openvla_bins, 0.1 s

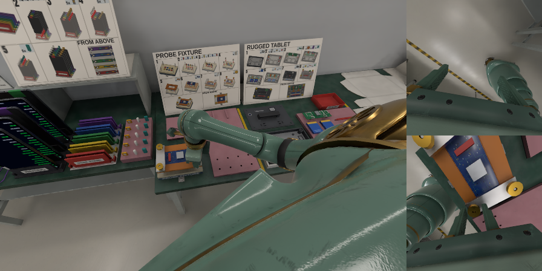R -23 92 612, 0 59 80, 15 -80 59, 34. L -535 376 250, 0 60 80, 79 -50 37, 110. Base. Head -38 53. Camera 623, 0 -60 -80

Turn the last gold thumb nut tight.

128 128 128 128 103 94 78 128 128 128 128 128 128 255 128 128 128 128 128
